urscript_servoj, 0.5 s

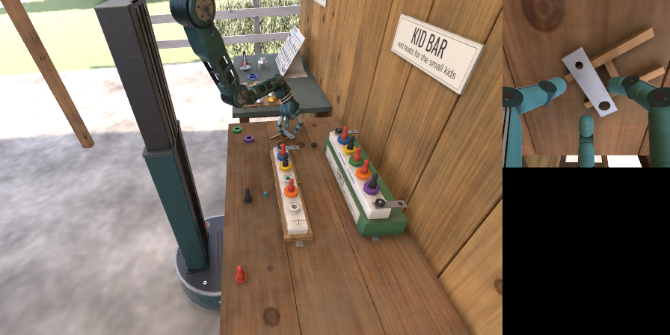R joints -40 16 73 -39 -79 -102, 437 215 36, 0 0 -100, -83 55 0, 54, tips 0 -35 152, 31 18 153, -30 17 153. Torso joints 840. Base. Camera 155 -908 747, 5 77 -64, 99 -11 -5
servoj([-0.7046, 0.2862, 1.2678, -0.6791, -1.3800, -1.7774])
rq_move(163)
set_thumb([0.000, -0.035, 0.152])
set_index([0.031, 0.018, 0.153])
set_middle([-0.030, 0.017, 0.153])
set_torso([0.840])
set_base([0.000, 0.000, 0.0000])

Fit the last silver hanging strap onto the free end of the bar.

servoj([-0.6960, 0.3171, 1.1667, -0.6880, -1.3202, -1.7387])
rq_move(162)
set_middle([-0.031, 0.018, 0.152])
set_base([0.000, 0.000, -0.0002])
